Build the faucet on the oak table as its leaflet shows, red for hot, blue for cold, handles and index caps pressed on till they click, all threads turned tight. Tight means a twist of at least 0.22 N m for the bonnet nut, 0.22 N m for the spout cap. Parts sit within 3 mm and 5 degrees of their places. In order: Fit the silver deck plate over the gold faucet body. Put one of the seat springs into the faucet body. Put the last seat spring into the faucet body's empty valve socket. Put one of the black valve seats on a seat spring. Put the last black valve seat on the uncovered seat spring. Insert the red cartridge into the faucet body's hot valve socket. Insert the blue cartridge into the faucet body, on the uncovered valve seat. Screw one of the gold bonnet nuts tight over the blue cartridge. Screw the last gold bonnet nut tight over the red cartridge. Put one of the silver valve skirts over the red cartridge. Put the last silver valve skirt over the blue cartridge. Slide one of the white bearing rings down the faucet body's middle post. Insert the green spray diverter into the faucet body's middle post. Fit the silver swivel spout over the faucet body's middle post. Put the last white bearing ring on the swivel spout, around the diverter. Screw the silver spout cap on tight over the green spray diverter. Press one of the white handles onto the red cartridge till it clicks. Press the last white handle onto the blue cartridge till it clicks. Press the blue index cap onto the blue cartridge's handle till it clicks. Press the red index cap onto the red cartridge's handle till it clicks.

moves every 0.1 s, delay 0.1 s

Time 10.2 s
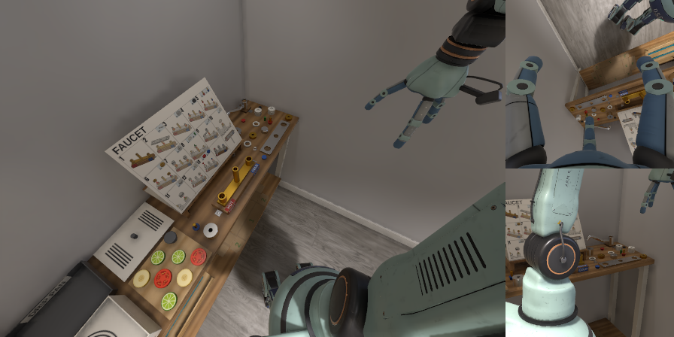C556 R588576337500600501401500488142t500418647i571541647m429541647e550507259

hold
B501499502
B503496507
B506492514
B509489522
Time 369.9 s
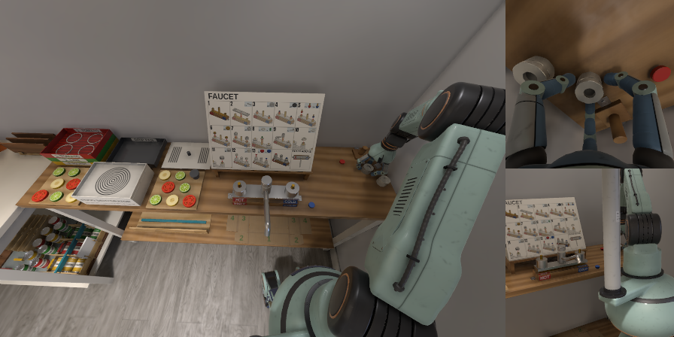C556 R626666363500600500458500591048t500468646i528516646m473516646e586550307

Rt500504500i496498500m504497500
Rt500504500i496498500m504498500
Rt500504500i496498500m504498500
Rt500500501i499500500m501499500
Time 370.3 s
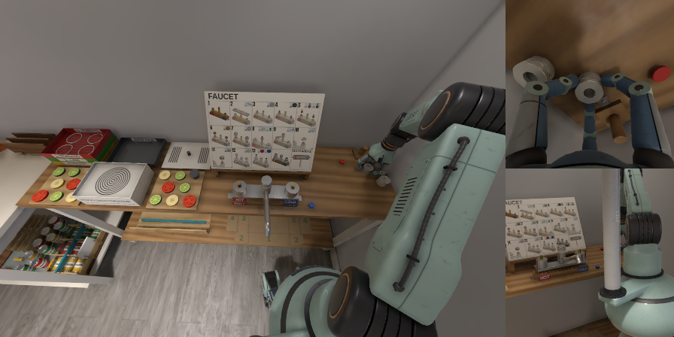C556 R626666363500600500458500591038t500473646i524514647m477513647e586550307

Rt500505498i492496497m508495497
Rt500511495i485492493m515491492
Rt500515494i481489491m519489490
R500498500m518490491
R499494499
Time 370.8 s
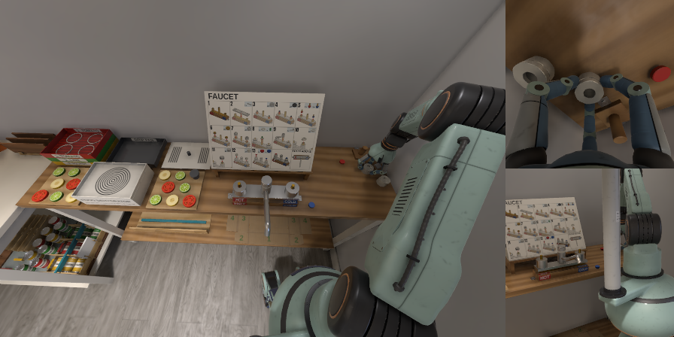C556 R626666363500600500458500591035t500474646i522513646m479512646e586550307

R494488497i483490492
R487483495
R476478492
R466475489500501500500
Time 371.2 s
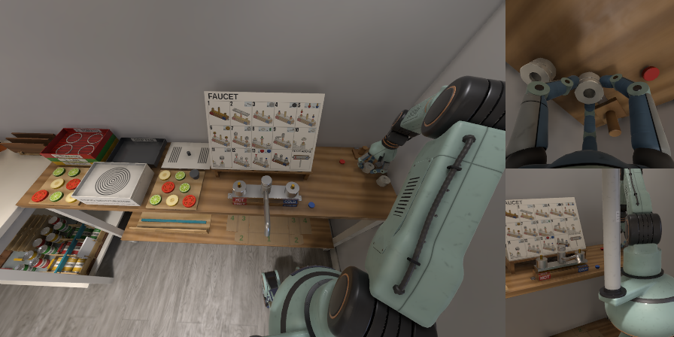C556 R623661362500600500458500591034t500474646i522513646m479512646e584546305

R459474486
R455475485
R453476484
R454476484
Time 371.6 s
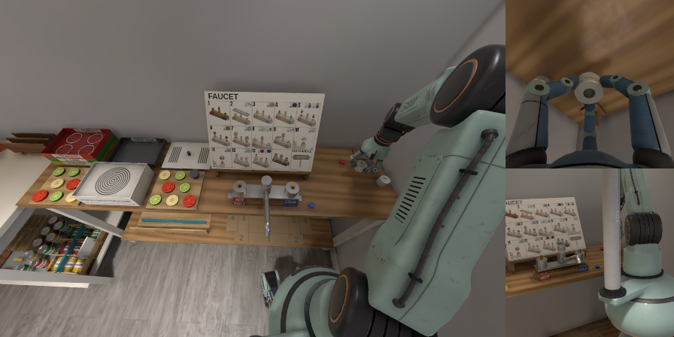C556 R606650356501600501459500591034t500474646i522513646m479512646e573532298

R454477485500501500500
R453478487
R451480489499501501500
R450482491
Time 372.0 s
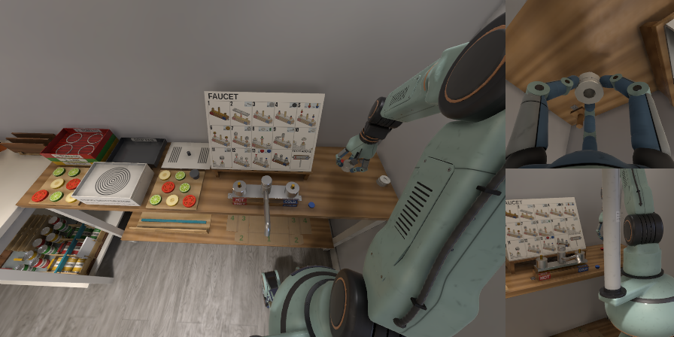C556 R586640350502600501460499592034t500474646i522513646m479512646e560521288

R449484493
R448486494
R448487495
R448487496
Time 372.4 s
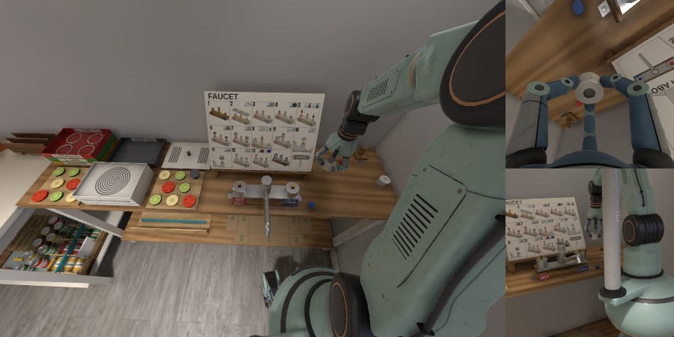C556 R564633346501600501460500592034t500474646i522513646m479512646e550515280

R448487496
R447486495
R448486495500500500500
R448486495
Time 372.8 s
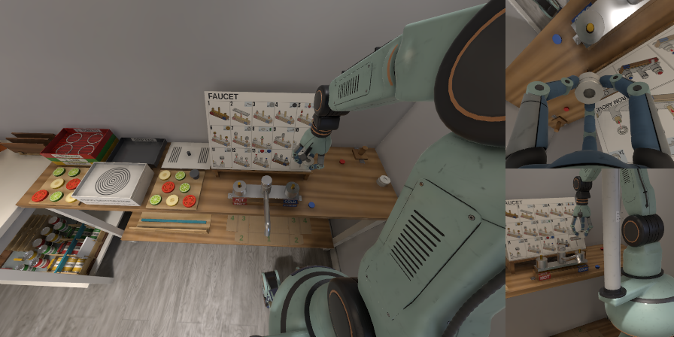C556 R541627343501600500461500592034t500474646i522513646m479512646e544512274

R449489495
R448492495
R449500494
R450508493
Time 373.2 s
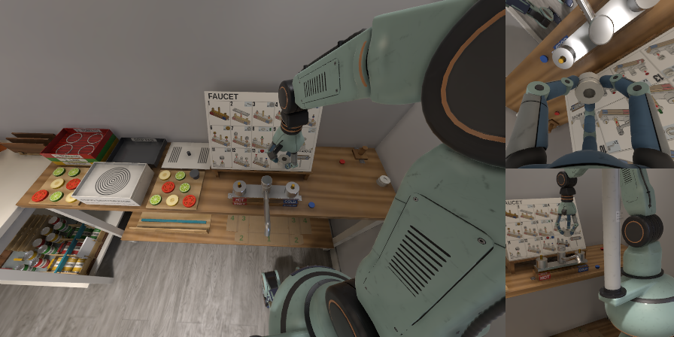C556 R518622341502600501461500592034t500474646i522513646m479512646e538511272

R452516491499499501500t500514494i483489491m516490492
R453521490500498501500
R457523490
R463521491
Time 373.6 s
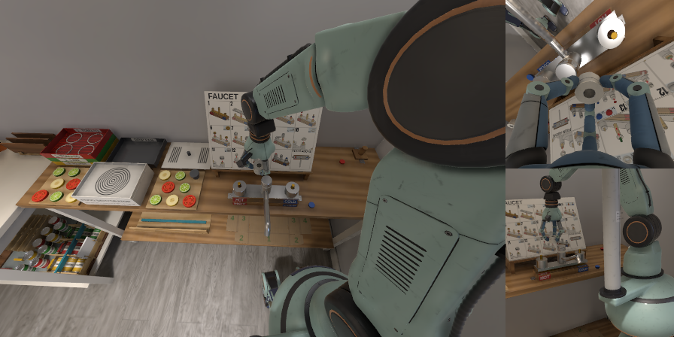C556 R496629337501600500459500591034t500474646i522512646m479512646e530514276

R472515494
R482509496500499501500
R492504498
hold
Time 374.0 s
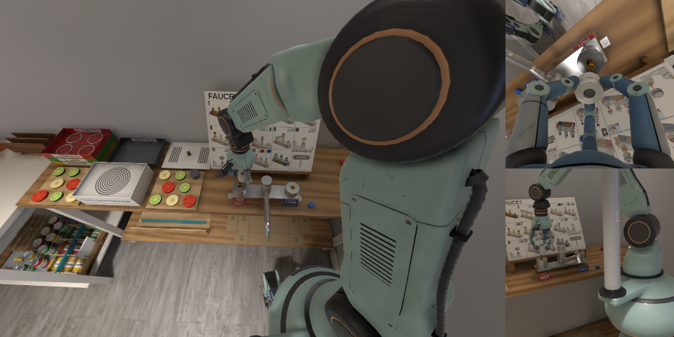C556 R484635334501600501459500591034t500474646i522512646m479512646e523518279

hold
hold
hold
R497501495500500501500
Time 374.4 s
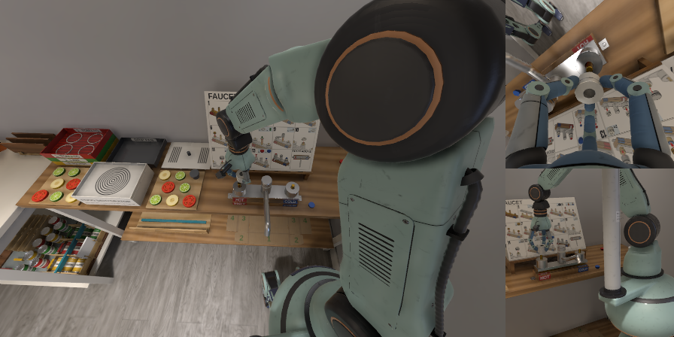C556 R483636333501600501458500591034t500474646i522512646m479512646e523518280

R493502491500500502500
R493502491500500502500
R495501492499500502500
R497503496
